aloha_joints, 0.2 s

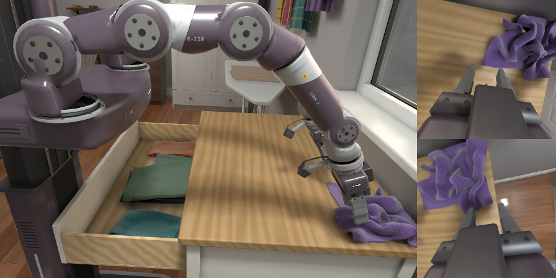R joints -5 76 1 60 0 20 5, 675 -139 254, 39 3 -92, 0 -100 -3, 54. L joints -9 79 1 55 0 20 6, 689 94 253, 43 -7 -90, -6 -100 4, 50. Torso joints 831. Base. Camera 345 -694 680, -3 90 -43, 100 5 3
[-0.150, 1.374, 0.014, 0.952, 0.003, 0.353, 0.099, 0.53, -0.082, 1.322, 0.014, 1.053, -0.005, 0.348, 0.094, 0.57, 0.831, 0.000, 0.000, 0.000]

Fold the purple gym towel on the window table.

[-0.148, 1.411, 0.021, 0.925, 0.038, 0.297, 0.043, 0.53, -0.085, 1.351, 0.026, 1.037, -0.038, 0.285, 0.126, 0.57, 0.831, 0.000, 0.000, 0.000]
